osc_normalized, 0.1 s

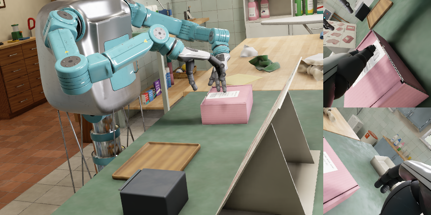R 524 -159 168, 22 11 -97, 87 43 24, 73, tips 15 3 125, 21 91 126, 4 91 125. L 503 109 64, 16 -2 -99, -19 98 -6, 30, tips 56 -104 74, 27 -143 96, 5 -154 102. Base. Camera 933 -1423 501, -40 87 -29, 92 38 -13

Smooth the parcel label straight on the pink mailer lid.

[0.000, 0.000, 0.000, 0.000, 0.000, 0.000, -0.52, 0.000, 0.000, 0.000, 0.000, 0.000, 0.000, 0.000, 0.000, 0.000, -0.030, -0.002, -0.024, 0.000, 0.000, 0.000, 0.40, 0.000, 0.000, 0.000, 0.000, 0.000, 0.000, 0.000, 0.000, 0.000, 0.000, 0.000, 0.000]
